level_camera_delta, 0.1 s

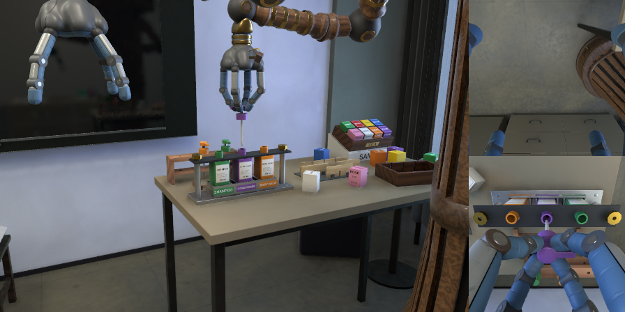R 22 136 1206, 0 100 0, -94 0 34, 20, tips 0 -19 178, 20 0 178, 0 20 178, -20 0 178. L -317 59 807, 0 100 0, 34 0 94, 195, tips 0 110 179, 110 0 179, 0 -110 179, -110 0 179. Base. Camera 418, 0 24 97, 100 0 0

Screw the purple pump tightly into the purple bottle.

R501507500500499501485t500515492i479500487m500478487r520500488 L500500500 B500500500
